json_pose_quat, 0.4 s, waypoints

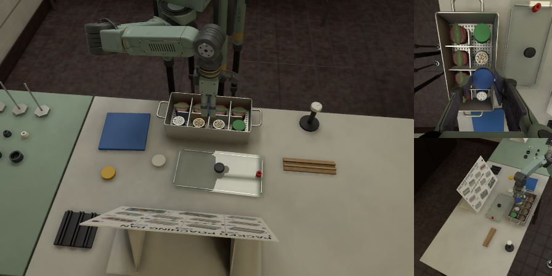R 539 260 148, 0 0 -100, 96 29 1, 45. Base. Camera 1162 516 933, -53 -22 -82, -39 92 0
{"arm": {"position": [0.539, 0.260, 0.148], "rotation": [0.001, 0.596, 0.803, 0.003], "gripper": 0.045}, "base": [0.000, 0.000, 0.000]}

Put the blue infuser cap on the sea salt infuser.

{"arm": {"position": [0.562, 0.177, 0.128], "rotation": [0.001, 0.596, 0.803, -0.001], "gripper": 0.043}}
